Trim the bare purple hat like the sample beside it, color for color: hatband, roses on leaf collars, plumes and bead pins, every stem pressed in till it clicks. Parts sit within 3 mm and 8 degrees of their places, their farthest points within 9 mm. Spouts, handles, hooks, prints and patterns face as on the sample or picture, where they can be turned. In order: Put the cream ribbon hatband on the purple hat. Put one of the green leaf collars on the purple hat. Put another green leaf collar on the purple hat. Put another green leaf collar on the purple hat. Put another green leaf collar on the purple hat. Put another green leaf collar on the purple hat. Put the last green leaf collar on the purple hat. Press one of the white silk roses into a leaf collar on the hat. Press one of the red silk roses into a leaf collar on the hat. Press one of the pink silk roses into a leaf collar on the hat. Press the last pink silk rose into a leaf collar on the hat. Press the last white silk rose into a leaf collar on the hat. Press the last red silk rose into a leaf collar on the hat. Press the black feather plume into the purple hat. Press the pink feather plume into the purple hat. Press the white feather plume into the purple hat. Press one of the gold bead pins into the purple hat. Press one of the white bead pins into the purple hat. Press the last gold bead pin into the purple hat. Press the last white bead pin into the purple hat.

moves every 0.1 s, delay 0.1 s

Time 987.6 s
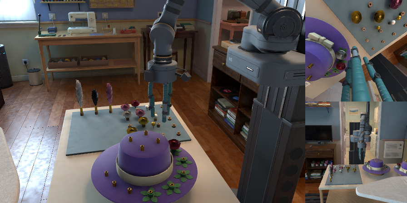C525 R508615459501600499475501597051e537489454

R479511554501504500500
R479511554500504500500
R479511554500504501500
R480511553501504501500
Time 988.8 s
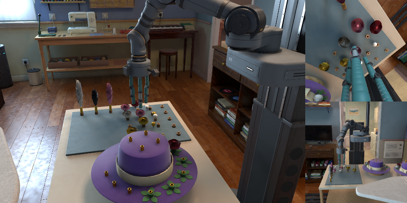C525 R486629514501600499488501599051e517509493

hold
hold
hold
R500504499
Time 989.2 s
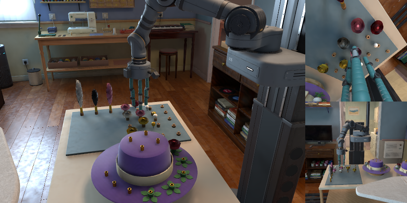C525 R486631515501600500489500599051e516511493

R500509499500499501500
R500516500
R500521500
R500518500
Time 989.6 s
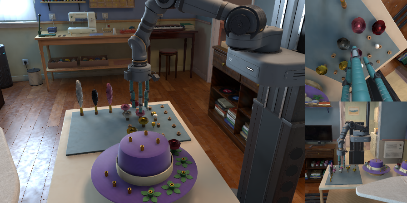C525 R487635514500600500488500599051e516514494

R500512500
R500507500
R500503501
hold
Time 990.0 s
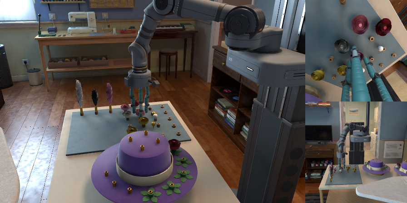C525 R487641514500600500488500599051e514518495

R500501500
R500501500499500500482e503502499
hold
hold
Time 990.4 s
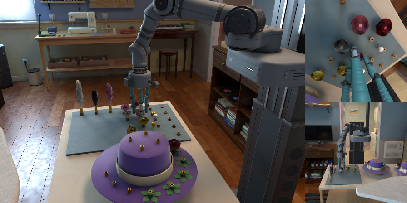C525 R486641514500600499488501599050e515519495

hold
hold
hold
hold
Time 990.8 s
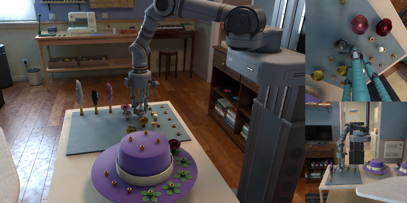C525 R487641514500600499488501599040e515519495

R500500500500500500490
hold
hold
hold
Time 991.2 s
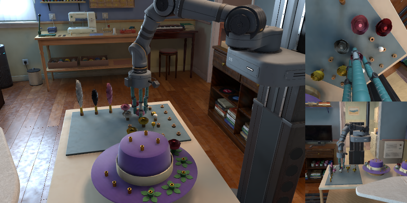C525 R487641514500600499488501599038e515519495

hold
R500494500
R500487498
R503477493500501500500
R506471485
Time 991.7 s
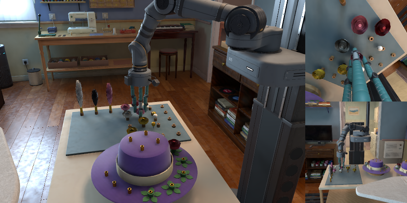C525 R487639514500600499488501599038e516517494

R512471470500502499500
R518476455500504499500
R521482447500504499500
R522487445500504499500
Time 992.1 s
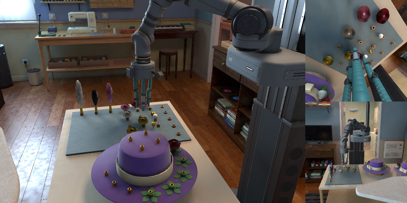C525 R491627502499600499491501600038e522504484

R522489445500504499500
R522491445500504499500
R522492444499504499500
R522492444499504500500
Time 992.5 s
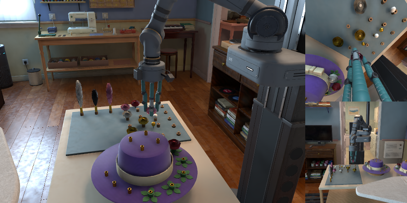C525 R501621478500600500498500600037e529496467

R522491444499504500500
R522491444499505499500
R522492444500505499500
R521492445500504499500
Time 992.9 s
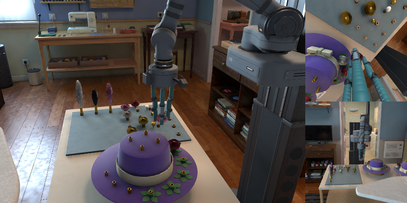C525 R511617453500600500504500600037e538490450

R521493446499504500500e526496464
R521495447499504500500e526500466
R519497454499503500500
R515501463499503500500
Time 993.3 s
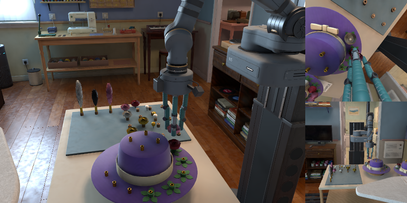C525 R521614430500600501511499599037e548488434

R511508471
R508513478499502499500
R504514488
R501512496500500500500
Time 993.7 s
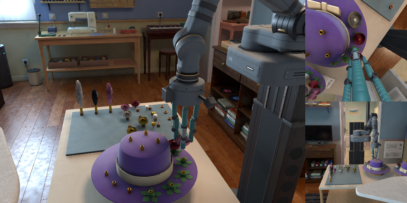C525 R526617416501600500514500599037e552491425

R500507500
hold
hold
R500500500
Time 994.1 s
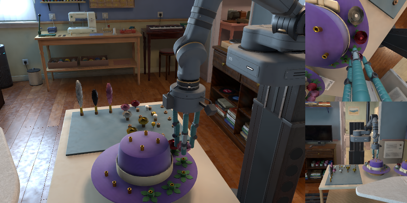C525 R527621415501600500514500599037e551493424

R500501500
R500505499
R500508499
R499509500
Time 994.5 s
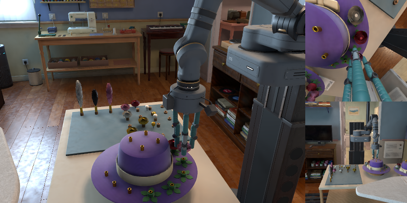C525 R527622415501600500514499599037e550494423

R500509500
R500509500
R500508500499500501500
R500508500
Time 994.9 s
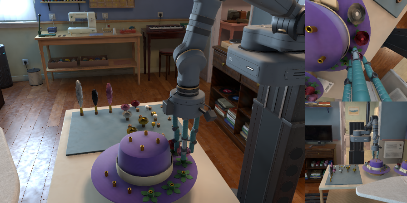C525 R527626415501600500514499599037e548497423

R500508500
R500508500
R500509500
R499511500
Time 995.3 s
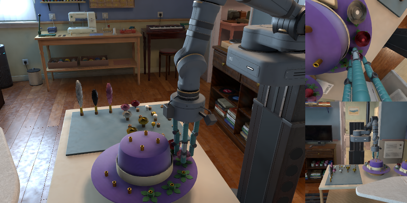C525 R527628415500600500515500599037e548499422

R499514500
hold
hold
R499507499
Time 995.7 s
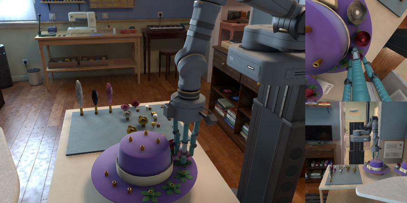C525 R527628415499600500514501599037e547499422

R500501499500500499513
R500500500
R500500500
R500499500
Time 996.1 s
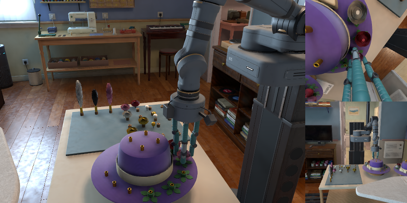C525 R527628415500600500515500599044e548499423

hold
hold
hold
R500495500
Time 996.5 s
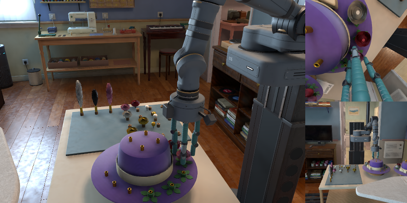C525 R527628415500600500515500599051e547499423

R500488501
R499477505
R495470511
R487471525e504480521
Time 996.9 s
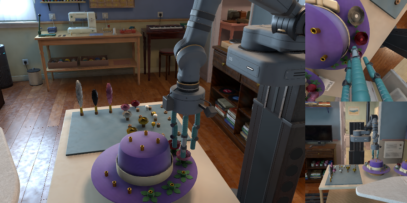C525 R526621416500600499514501599051e549494424

R480476540
R475486549
R473497552501500499500
R472504553
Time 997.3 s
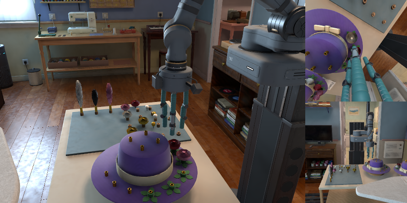C525 R517612434500600499514501599051e548487436

R473507553
R474508553
R473507552
R473507552
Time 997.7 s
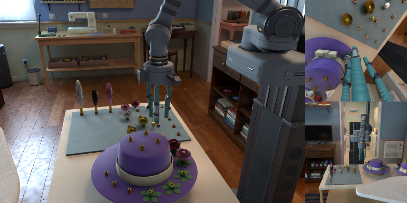C525 R505615457501600499514501599051e536490451

R473508552
R474508552
R474507552e484517532
R473507552
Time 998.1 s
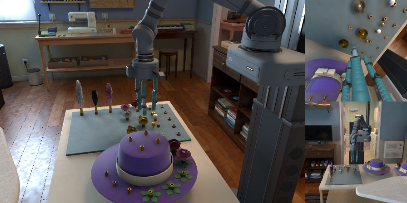C525 R493619480501600499514501599051e526495466

R474507552
R473508552
R473508553
R474508552
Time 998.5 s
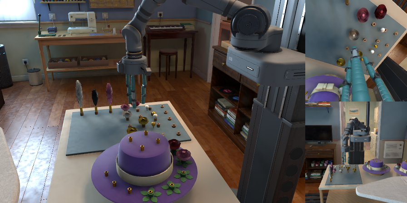C525 R481622502501600499514501599050e517503482

R475508549
R478507542
R481507535
R485508529
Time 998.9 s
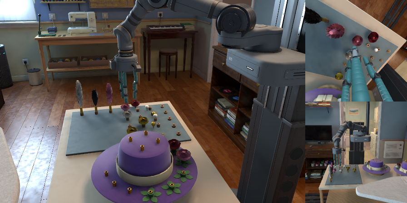C525 R471625523501600499514501599051e509512497

R488510524
R493511514
R497511504e500513501
R499507499e502508497
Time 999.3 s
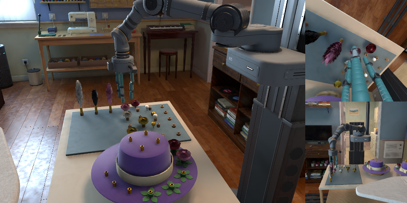C525 R467630531501600499514501599051e505519505

hold
hold
hold
R500504499
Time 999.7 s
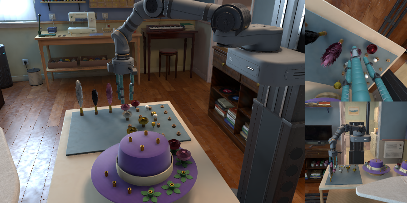C525 R467631531500600499514501599051e505521505

R501510498
R501517499
R500521500
R500518500
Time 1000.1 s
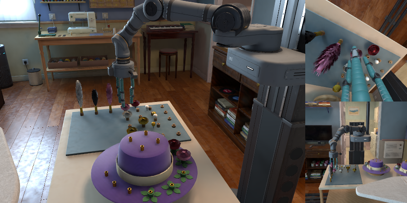C525 R467636530501600499514501599050e505524505

R500512500
R500507500
hold
R500501500
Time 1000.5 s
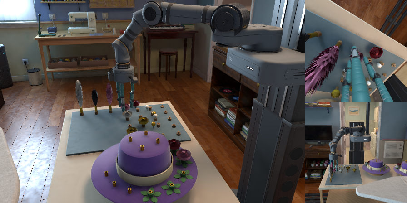C525 R467641530501600499514501599050e504529506

hold
hold
R500500500500500500482
hold
hold
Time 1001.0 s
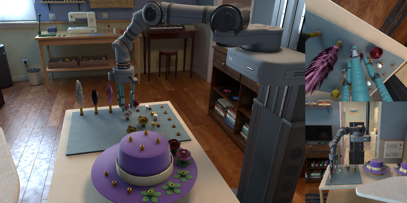C525 R467641530500600499514501599046e504529506

hold
hold
hold
hold
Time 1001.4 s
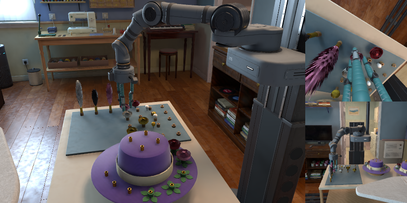C525 R467641530500600499514501599040e504529506

R500500500500500500490
hold
hold
hold
hold
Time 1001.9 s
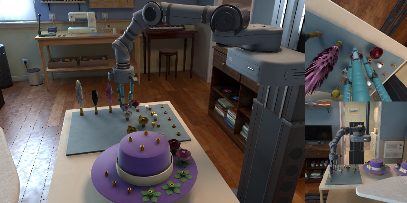C525 R467641530500600499514501599038e504529506

R500495500
R501488498
R504481490500501500500
R509476480500502500500
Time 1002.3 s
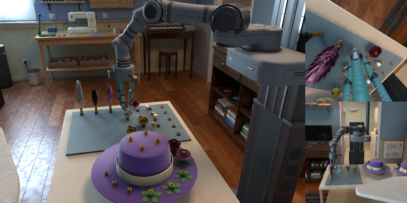C525 R467638530500600499514501599038e505527505

R515476466501504500500
R521480454500505499500
R523483448500506499500
R523485447500506499500
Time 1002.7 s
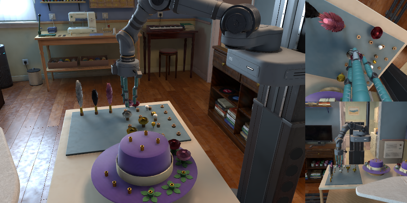C525 R474628514499600500521500598038e510514494

R523486447500506499500
R523486447499506499500e521482462
R523486446499506499500e521482463
R524487446500506499500e519482463
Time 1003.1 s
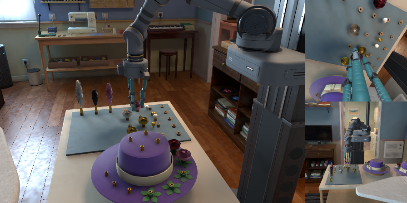C525 R485622490499600500530500595038e520504476

R523487447500506499500
R523487447499506499500
R523486447499506499500
R523486447499506499500
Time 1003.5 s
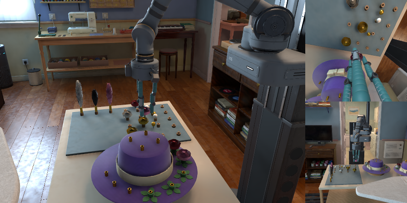C525 R495616467500600500539500592038e529495460

R523487446500506499500
R523487446500506499500
R523486447499506499500
R524486447499506500500e527490469
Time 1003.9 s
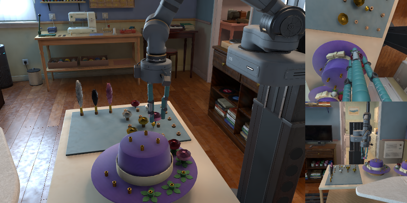C525 R505610444500600501547499588038e539488445

R523487447499506500500e528492470
R523488447500506499500e525494470
R522491447500506499500
R522497450499505500500
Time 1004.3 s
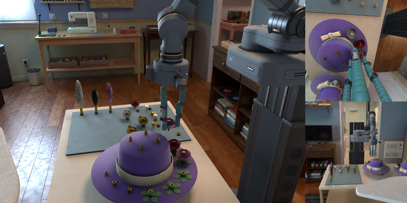C525 R516604420501600501555499583038e551485431

R518504458499505500500
R514510467499504500500
R510518475499503500500
R507523482
